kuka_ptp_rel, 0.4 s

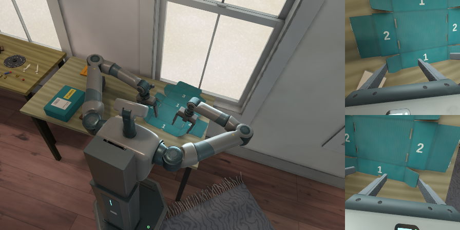R joints 94 48 -91 129 98 -80 83, 459 -152 852, -6 18 -98, -4 -98 -18, 109. L joints 104 37 -102 131 91 -71 92, 469 99 851, 6 -18 -98, -4 -98 18, 110. Torso joints 570. Base. Camera -504 -365 2178, 61 18 -77, 40 -91 11

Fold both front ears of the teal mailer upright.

R: PTP_REL {A1 -2.37, A2 8.06, A3 0.90, A4 0.71, A5 0.63, A6 3.79, A7 -7.65}
R: GRIP(108.5)
L: PTP_REL {A1 -1.50, A2 8.15, A3 -0.51, A4 1.09, A5 0.88, A6 3.87, A7 -7.67}
L: GRIP(109.4)
SET_torso({t1 -1.4})
